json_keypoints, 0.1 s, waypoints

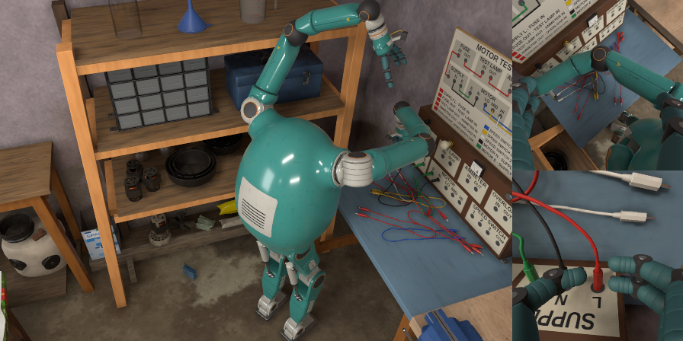R 601 -146 76, 17 -18 -97, 42 90 -9, 20, tips 0 -19 130, 12 18 131, -12 18 131. L 284 -175 612, 26 -46 -85, -93 -34 -11, 126, tips 0 75 145, 12 -74 147, -12 -74 147. Base. Camera -1000 -802 1350, 53 54 -66, 71 -70 0
{"right": {"points": [580.7, -124.5, 192.1, 592.3, -163.9, 77.5, 609.0, -127.5, 73.8], "thumb": [0.0, -19.3, 129.8], "index": [11.5, 18.3, 130.8], "middle": [-11.5, 17.8, 130.6]}, "left": {"points": [252.1, -119.9, 713.8, 215.3, -199.2, 603.8, 351.9, -149.8, 619.6], "thumb": [0.0, 75.1, 145.4], "index": [11.5, -74.1, 146.5], "middle": [-11.5, -74.1, 146.5]}, "base": [0.0, 0.0, 0.000]}

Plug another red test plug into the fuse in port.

{"right": {"points": [526.0, -95.8, 213.9, 537.6, -135.3, 99.5, 554.1, -99.8, 95.7], "thumb": [0.0, -19.3, 129.5], "index": [11.5, 17.8, 130.3], "middle": [-11.5, 18.5, 130.8]}, "left": {"points": [252.4, -119.1, 714.4, 215.7, -198.4, 604.4, 352.2, -149.0, 620.2]}, "base": [-0.2, 0.0, 0.000]}
